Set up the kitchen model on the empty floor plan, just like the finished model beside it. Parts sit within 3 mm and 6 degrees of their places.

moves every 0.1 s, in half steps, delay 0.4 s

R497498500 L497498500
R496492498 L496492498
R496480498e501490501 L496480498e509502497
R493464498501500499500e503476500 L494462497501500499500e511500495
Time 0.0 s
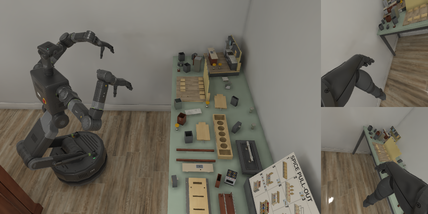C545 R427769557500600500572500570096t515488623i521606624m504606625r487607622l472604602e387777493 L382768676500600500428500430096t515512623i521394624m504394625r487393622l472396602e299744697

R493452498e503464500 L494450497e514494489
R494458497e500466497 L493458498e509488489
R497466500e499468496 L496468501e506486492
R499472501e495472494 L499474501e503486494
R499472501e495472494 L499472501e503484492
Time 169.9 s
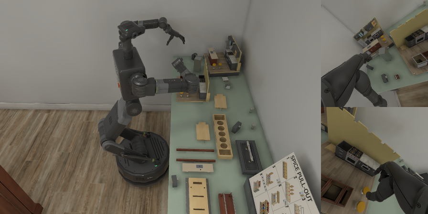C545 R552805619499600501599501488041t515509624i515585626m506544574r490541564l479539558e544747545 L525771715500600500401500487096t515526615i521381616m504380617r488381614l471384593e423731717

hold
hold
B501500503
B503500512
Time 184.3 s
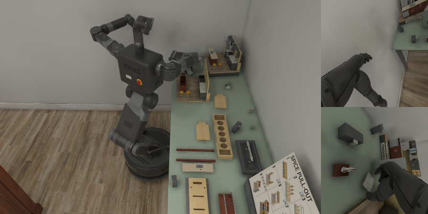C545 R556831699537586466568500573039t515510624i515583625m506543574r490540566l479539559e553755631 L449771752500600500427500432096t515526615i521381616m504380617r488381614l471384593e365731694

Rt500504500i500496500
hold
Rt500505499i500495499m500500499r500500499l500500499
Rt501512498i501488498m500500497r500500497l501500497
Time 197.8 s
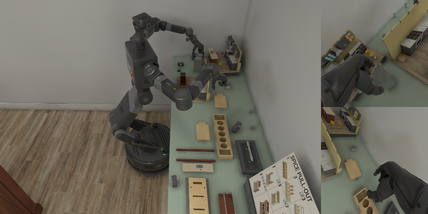C545 R592770567500600500588500548034t515513624i515580625m506544574r490540566l478539560e527729490 L575798711496600491408500539048t515496625i515410625m506456574r490460566l479461560e480737740

Lt500498500i500504500
Lt500499500i500505500r500500499l500500499
Lt500492499i501513499m500500497r500500497l500500498
Lt501482498i502519497l501500497
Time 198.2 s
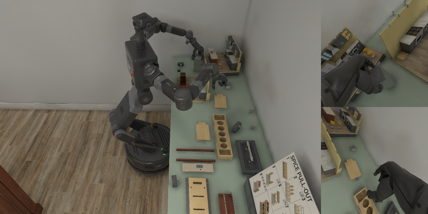C545 R592770567500600500588500548034t515513624i515580625m506544574r490540566l478539560e527729490 L575805711496600492408500539036t515489625i515419626m506456574r490460566l479461560e481739740

Lt501480497i502519496m500500497r500500497
Lt501478496i502521496m500500497r500500497l501499497
Lm500500497r500500497
Lt501478497m500500497r500500497l501500498
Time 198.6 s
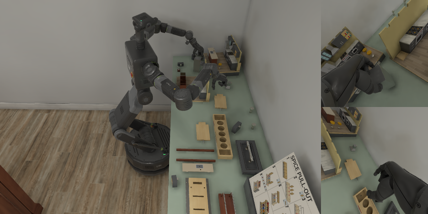C545 R592770567500600500588500548034t515513624i515580625m506544574r490540566l478539560e527729490 L575805711496600492408500539035t515488625i515421626m506456573r490460564l478461559e481740740

L499486499t501479497m500500497r500500497l500500498
L499466499500496500500e499478501
L499444490500482500500m500500497r500499497l500500498e490458504
L498428474500460500500
L497422462500444500500t502480497i502519496m500500497l500499498
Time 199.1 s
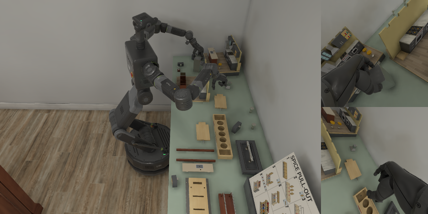C545 R592770567500600500588500548034t515513624i515580625m506544574r490540566l478539560e527729490 L575805711496600492408500539034t515488624i516422625m506456568r490460561l479460555e481740740

L497418456500436500500m500499498r499499499
L497420456500434500500
L497420456500432500500
L497418456500430500500t501478497i501520497r500499499l500499500e532438470
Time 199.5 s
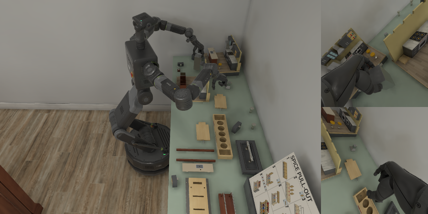C545 R592771567500600500588500548034t515513624i515580625m506544574r490540566l478539560e527729490 L575796709497600492404499528034t515488624i516422625m506456565r491459557l479460552e480733740

L500418456499430499500
L498418455500430500500
L498418455500430500500t502480497
L497420453499430501500e557438432
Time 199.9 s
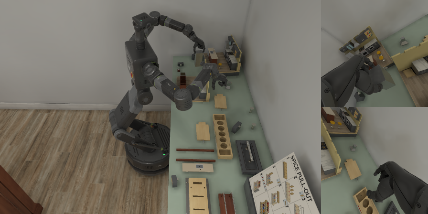C545 R592770567500600500588500548034t515513624i515580625m506544574r490540566l478539560e527729490 L575781700501600492401500484034t516488624i516422625m506455563r490458556l478459551e481721738

L497424456499430501500t501482498i502519497e556440425
L497438456499430501500t501483498i502518497e556448419
L497462456500430500500i502517497e557464418
L498486455500430500500e559480417
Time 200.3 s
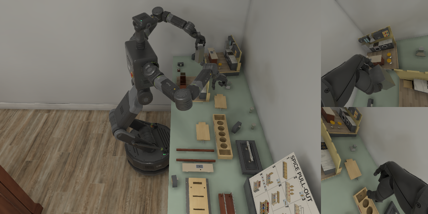C545 R592770567500600500588500548034t515513624i515580625m506544574r490540566l478539560e527729490 L575767692505600493416500446034t515487624i515421626m506455563r490457556l478458551e490709729

L497508456501430501500t500482498i501518497e556486414
L497536465499442501500t500481497i501519496e547494425
L498574477500464500500t501480497e538516456
L497602491500482500500t501481498i502518497e533540483
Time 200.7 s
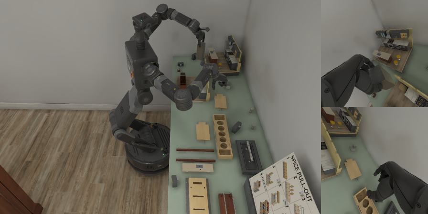C545 R592771567500600500588500548034t515513624i515580625m506544574r490540566l478539560e527729490 L575753682508600496456500410034t516488624i515422626m506455563r490457556l478458551e501699714

L497610500e533560499
L499598501
L501580499
L503564497
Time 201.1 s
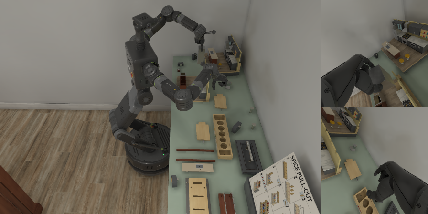C545 R592771567500600500588500548034t515513624i515580625m506544574r490540566l478539560e527729490 L575759675508600499494500400034t515488624i514422625m506455563r490457556l478458551e510698701

L504558499
L503552500
L501540501
L500526500
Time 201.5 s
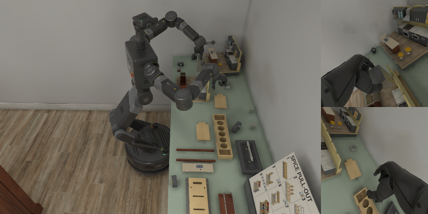C545 R592770567500600500587500548034t515513624i515580625m506544574r490540566l478539560e527729490 L576778675508600500496500400034t515488625i515422625m506455563r490457556l478458551e516709701

L499514501
hold
Lt500482497
hold
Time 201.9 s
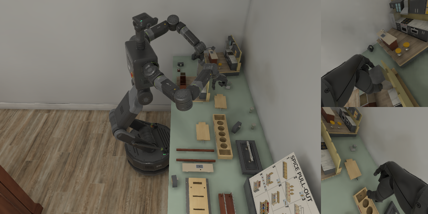C545 R592771567500600500588500548034t515513624i515580625m506544574r490540566l478539560e527729490 L577790674508600500496500400034t515488625i515422625m506455563r490457556l478458551e518716700

hold
L499498501t501481497
hold
hold
